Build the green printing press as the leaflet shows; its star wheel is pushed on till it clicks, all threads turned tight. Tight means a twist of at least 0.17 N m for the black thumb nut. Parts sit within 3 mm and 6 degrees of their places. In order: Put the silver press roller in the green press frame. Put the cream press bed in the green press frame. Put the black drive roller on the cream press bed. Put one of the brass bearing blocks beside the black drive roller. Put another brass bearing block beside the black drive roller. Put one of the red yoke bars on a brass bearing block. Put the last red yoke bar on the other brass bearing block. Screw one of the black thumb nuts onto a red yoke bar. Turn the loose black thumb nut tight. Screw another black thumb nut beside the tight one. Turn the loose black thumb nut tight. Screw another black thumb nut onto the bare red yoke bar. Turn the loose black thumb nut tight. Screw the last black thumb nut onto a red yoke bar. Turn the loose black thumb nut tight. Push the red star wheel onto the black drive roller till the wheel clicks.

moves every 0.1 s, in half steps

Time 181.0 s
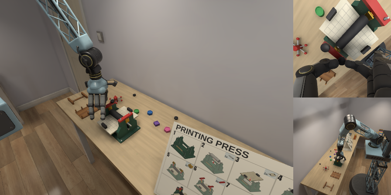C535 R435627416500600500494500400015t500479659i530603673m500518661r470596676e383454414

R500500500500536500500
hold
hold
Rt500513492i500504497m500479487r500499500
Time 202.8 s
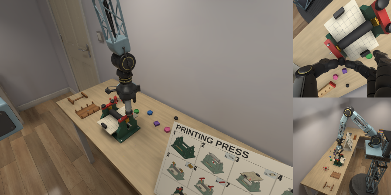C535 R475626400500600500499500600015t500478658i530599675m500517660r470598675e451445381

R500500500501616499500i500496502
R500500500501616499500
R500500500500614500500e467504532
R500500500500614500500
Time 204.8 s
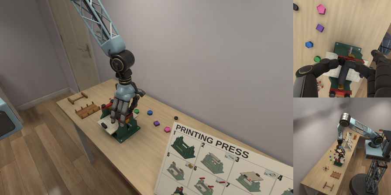C535 R475626400501600501440501420015t500479658i530595676m500517661r470595676e415458412

R499498501500584500500
R499498501500582500500e477516514
R499498501500582500500
R499498501500582500500
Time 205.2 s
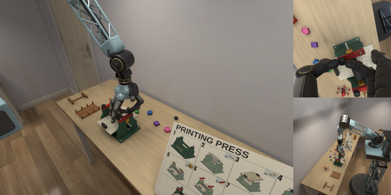C535 R474626400501600500404501471015t500479659i530595676m500517661r470595676e410462415

R499498501501578501500t500506497m500490495e483514511
R499498501501556501500t500502499m500496498
R499498501500530500500t500499500m500501500
hold
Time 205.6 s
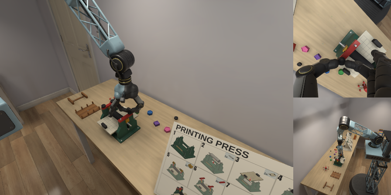C535 R474626400500600501401500513015t500478659i530595676m500517661r470595676e408464417

Rt500499500m500502500
Rt500498500m500502500
R501500499499500501500t500497500m500503500
Rt500495499m500504500
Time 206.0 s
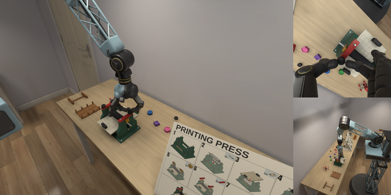C535 R474626400500600501401500514018t500477659i530595676m500519661r470595676e407464417

Rt500497499i500511494r500511494
R499500499500496500500t500499499i500517491r500517491
R499500499500468500500t500501500i500517490r500517490
R501500499500436500500t500501500i500515489m500500499r500516490
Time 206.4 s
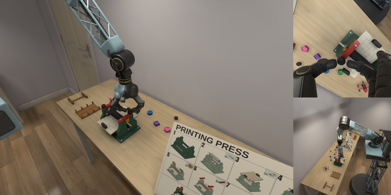C535 R474626400500600500400500505025t500474658i530610669m500522661r470609669e408463416

R501500499500418500500i500511492r500513490e514486489
R500500500500416500500i500511491r500510492
R499500499500416500500r500505495
R501500499500416500500r500505496e519486488
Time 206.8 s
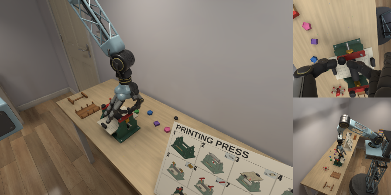C535 R474626400500600500412500453024t500475658i530622660m500522660r470619662e412460414

R501500499500416500500i500502498
R501498499500416500500
R500498500500416500500r500504496e521484485
R501500499500416500500
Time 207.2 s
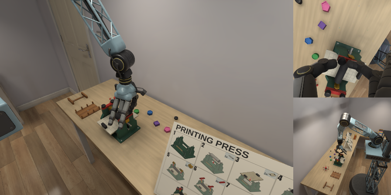C535 R475626400500600500464500407024t500475658i530624657m500522660r470622659e417457410

R500502500500416500500
R500500500500416500500r500504496e526484481
R501498499500414500500
R500500500500412500500
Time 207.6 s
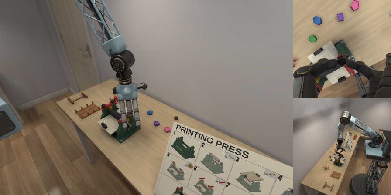C535 R475626400500600500526500403024t500475658i530624657m500522660r470621660e422454406

R501500501500412500500e534484475
R503500500500410500500
R501500499500406500500e537484470
R500500500500402500500
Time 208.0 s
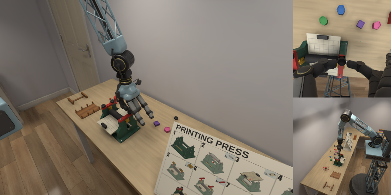C535 R475626400501600500581500442024t500475658i530625657m500522660r470621660e430450400

R500498500500400500500
R500498500500396500500
R501500501500392500500
R500500503500388503500
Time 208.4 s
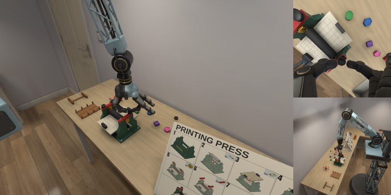C535 R475626400501600500599499516024t500475658i530625657m500522660r470621660e440447392

R499500501499388501500
R499500501500388500500
R497500500500388500500
R500500500500388500500
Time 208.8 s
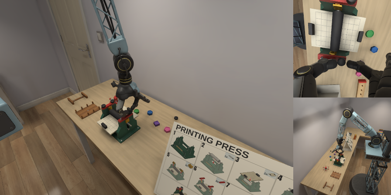C535 R475626401500600500554500584024t500475658i530625657m500522660r470621660e447446386

R500500500500388500500e524498479
R500500500500388500500
R497500500499388501500
R499500499499388501500
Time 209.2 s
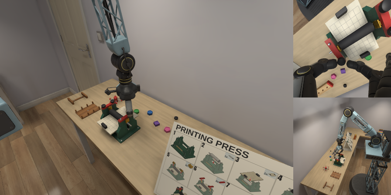C535 R475626401500600500472500596024t500475658i530625657m500522660r470621660e452445381

R499498499500388500500
R499498499500388500500
R499500499500388500500
R499502499500386500500r500503497
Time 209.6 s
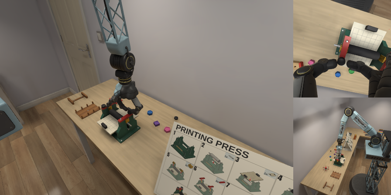C535 R474626400500600500410500543024t500475658i530625657m500522660r470621660e457445376

R500500497500386500500t500504500m500496500
R500500497500388500500t500505500m500495500e523502475
R501500499500418500500t500505500m500495500
R500500500500464500500t500499500m500495500
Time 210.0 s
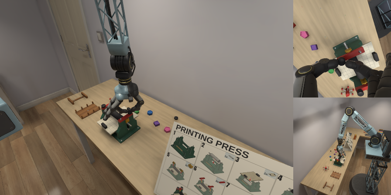C535 R475626400501600500405501468017t500478658i530625657m500518660r470621661e462446371

Rt500500499i500499501m500499499
Rt500502498i500495504m500495497r500501499
Rt500505498i500493506m500495497r500499501
R500500500500500500500i500493506m500494497r500497502
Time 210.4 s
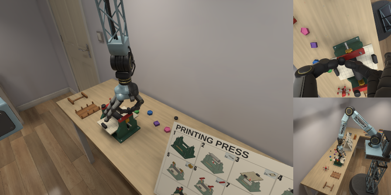C535 R474626400501600500406501465016t500478658i530621660m500517660r470619662e462446371

Rt500505498i500493506m500493497r500497502
Rt500506497i500492506m500492496r500496503
Ri500492506m500491496r500493505
Rt500507497i500492505m500490495r500492505
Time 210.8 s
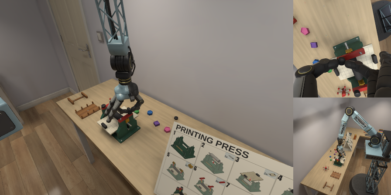C535 R474626400501600500407501465016t500478658i530612667m500517660r470614666e462446371

Ri500493504r500493505
Ri500494504m500489494r500493505
Rt500508496i500493504m500488494r500492505
Ri500493504r500496502
